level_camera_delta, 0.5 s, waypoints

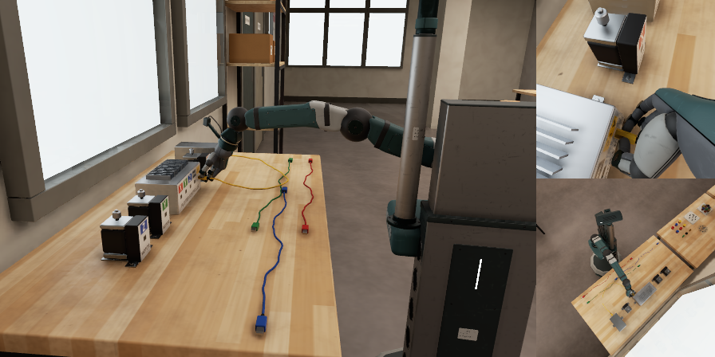R -213 402 1295, -61 66 -45, 11 63 77, 2, tips 16 35 106, 19 59 109, 6 45 63. Base. Camera 439, 0 29 96, 100 -1 0

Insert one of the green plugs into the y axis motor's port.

R501499500500501500514t500490501i498510499m500499509 B500500500
